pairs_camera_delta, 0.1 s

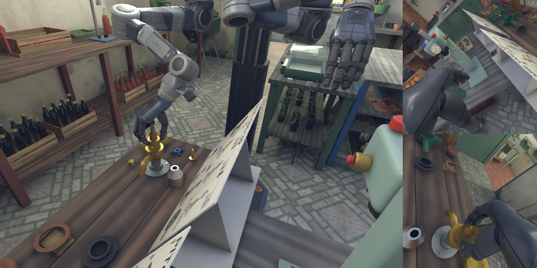R -150 15 717, -4 83 56, -89 23 -39, 32, tips 15 22 124, 23 69 125, 5 70 125, -10 40 58, -21 40 52. L 301 -140 533, -4 83 56, 41 -50 76, 96, tips 15 12 123, 21 -106 124, 4 -106 125, -13 -107 122, -28 -104 102. Base. Camera 546, 4 -83 -56

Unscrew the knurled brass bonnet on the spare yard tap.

R: position x=+0 y=+0 z=+0 rotation rx=+0.5 ry=-21.0 rz=-14.5 grip=-15 thumb thumb_x=+2 thumb_y=+28 thumb_z=-9 index index_x=-2 index_y=-13 index_z=-4 middle middle_x=+0 middle_y=-13 middle_z=-5 ring ring_x=+0 ring_y=+0 ring_z=+0 little little_x=+0 little_y=+0 little_z=-1 | L: position x=+0 y=+0 z=+0 rotation rx=+0.0 ry=+0.0 rz=-0.1 | base forward=+0 left=+0 turn_left=+0.0
